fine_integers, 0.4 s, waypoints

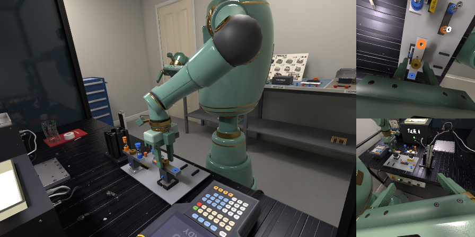R 321 -109 296, 23 82 -53, 97 -19 13, 110. L 255 409 104, 0 0 -100, -59 -80 0, 39. Base. Camera 109 954 450, 15 -93 -33, -99 -13 -8
32108,-10879,29552,-17702,-15677,-11022,11000,25486,40861,10447,-29811,9819,46,3870,0,0,0

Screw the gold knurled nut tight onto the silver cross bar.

32055,-10906,29475,-17689,-15649,-11032,11000,25422,40828,10553,-30024,9162,52,3554,-2,-6,-1
